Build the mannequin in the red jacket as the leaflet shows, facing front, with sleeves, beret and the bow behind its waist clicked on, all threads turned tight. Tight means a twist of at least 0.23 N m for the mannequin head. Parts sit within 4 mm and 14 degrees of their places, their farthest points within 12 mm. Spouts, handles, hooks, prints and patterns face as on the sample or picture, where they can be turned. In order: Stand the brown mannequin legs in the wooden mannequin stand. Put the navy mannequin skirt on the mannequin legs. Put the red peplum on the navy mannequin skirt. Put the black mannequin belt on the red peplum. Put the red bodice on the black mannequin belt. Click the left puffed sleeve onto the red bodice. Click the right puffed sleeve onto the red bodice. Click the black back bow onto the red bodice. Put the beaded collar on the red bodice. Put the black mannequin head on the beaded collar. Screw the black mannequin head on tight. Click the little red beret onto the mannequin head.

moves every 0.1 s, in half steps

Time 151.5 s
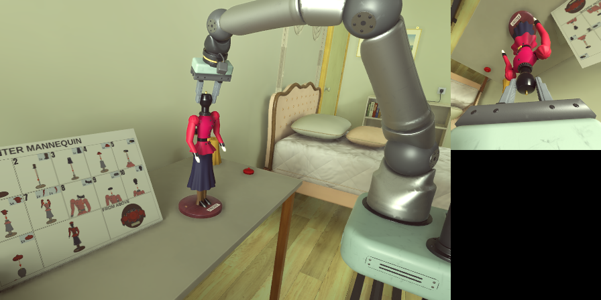C518 R483537481483591537408499461039e564479403

R500502500500538500500
R500502500500538500500
R500502500500538500500
R502502499500538500500
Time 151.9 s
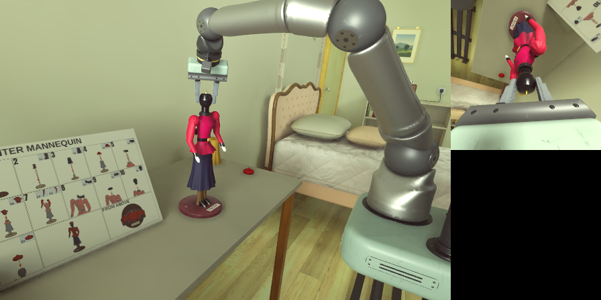C518 R483537481495591540401499489039e557485400

R502502499500536500500
R502502499500536500500
R502502499500538500500
R502502499500538500500e466536505
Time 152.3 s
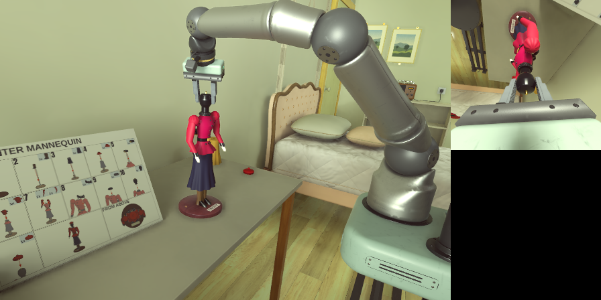C518 R484537481508591540402499522039e550491401

R502502499500538500500
R502502499502538499500
R502502499500538500500
R501502497500534500500
